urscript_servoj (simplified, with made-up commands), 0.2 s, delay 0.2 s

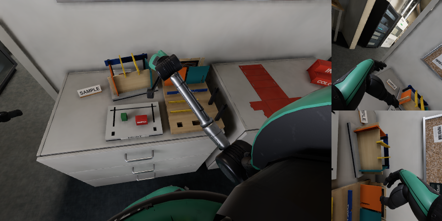R joints 16 13 -10 110 -14 -68 -22, 567 -273 897, 31 -61 -73, 92 39 7, 31, tips 15 24 124, 23 70 125, 6 70 125, -10 40 66, -22 40 59. L joints -14 17 12 143 24 -52 83, 460 220 1026, 65 -70 -32, -71 -70 10, 96, tips 15 12 123, 21 -106 124, 4 -106 125, -13 -107 122, -28 -104 102. Torso joints 274. Base. Head -26 50. Camera 108 -34 1318, 51 -29 -81, -44 -90 4
right: servoj([0.2784, 0.2215, -0.1820, 1.9127, -0.2362, -1.1828, -0.3893])
right: rq_move(172)
right: set_thumb([0.015, 0.024, 0.124])
right: set_index([0.023, 0.070, 0.125])
right: set_middle([0.006, 0.070, 0.125])
right: set_ring([-0.010, 0.040, 0.066])
right: set_little([-0.022, 0.040, 0.059])
left: servoj([-0.2518, 0.2889, 0.2122, 2.5004, 0.4275, -0.9092, 1.4417])
left: rq_move(0)
left: set_thumb([0.015, 0.012, 0.123])
left: set_index([0.021, -0.106, 0.124])
left: set_middle([0.004, -0.106, 0.125])
left: set_ring([-0.013, -0.107, 0.122])
left: set_little([-0.028, -0.104, 0.102])
set_torso([0.274])
set_base([0.000, 0.000, 0.0000])
set_head([-0.4569, 0.8677])

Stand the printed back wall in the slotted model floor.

right: servoj([0.5335, 0.2141, -0.1427, 1.6035, -0.3544, -1.2535, -0.1786])
right: rq_move(171)
right: set_thumb([0.015, 0.024, 0.125])
right: set_index([0.023, 0.069, 0.125])
right: set_middle([0.006, 0.071, 0.125])
right: set_ring([-0.011, 0.040, 0.066])
right: set_little([-0.021, 0.040, 0.060])
left: servoj([-0.2504, 0.2895, 0.2131, 2.5018, 0.4284, -0.9111, 1.4426])
set_base([0.000, 0.000, -0.0001])
